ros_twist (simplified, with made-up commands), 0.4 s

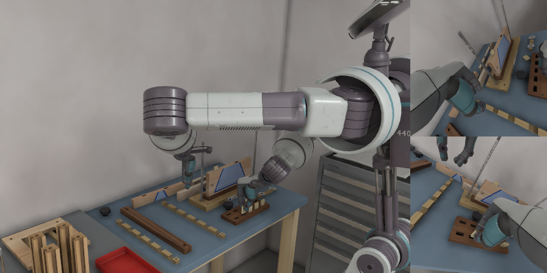R 473 31 58, 10 1 -100, 97 -24 9, 0, tips 21 47 152, 25 68 155, 8 54 85. L 644 189 157, 1 0 -100, -70 71 -1, 31, tips 22 -32 153, 30 -83 154, 6 -84 154. Base. Camera -467 1262 894, 65 -68 -33, -72 -70 3

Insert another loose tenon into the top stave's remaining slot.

right_twist: {linear: {x: 0.090, y: -0.083, z: 0.135}, angular: {x: 0.00, y: 0.00, z: 0.00}}
right_gripper: {position: 0.000}
right_thumb: {thumb_x: 0.000, thumb_y: 0.000, thumb_z: 0.000}
right_index: {index_x: 0.000, index_y: 0.000, index_z: 0.000}
right_middle: {middle_x: 0.000, middle_y: 0.003, middle_z: -0.008}
left_twist: {linear: {x: 0.000, y: 0.000, z: 0.000}, angular: {x: 0.00, y: 0.00, z: 0.00}}
left_gripper: {position: 0.031}
left_thumb: {thumb_x: 0.000, thumb_y: 0.000, thumb_z: 0.000}
left_index: {index_x: 0.000, index_y: 0.000, index_z: 0.000}
left_middle: {middle_x: 0.000, middle_y: 0.000, middle_z: 0.000}
cmd_vel: {linear: {x: 0.000, y: 0.000}, angular: {z: 0.000}}
